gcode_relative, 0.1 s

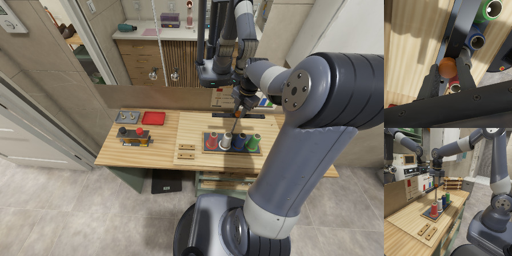R 511 61 221, 0 0 -100, -70 -72 0, 28. Base. Camera 13 170 718, 58 14 -80, 23 -97 0

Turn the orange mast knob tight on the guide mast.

G91 G1 X0.0 Y0.0 Z0.0 A0.2 B0.0 C-9.9 S20.4
